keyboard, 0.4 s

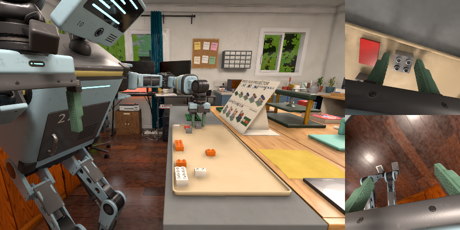R -203 95 243, 0 100 1, -41 0 -91, 110. L 143 271 880, -1 100 0, 100 1 8, 45. Base. Camera 1097, 0 24 97, 100 -1 0

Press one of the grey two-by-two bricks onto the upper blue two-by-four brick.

L> x45
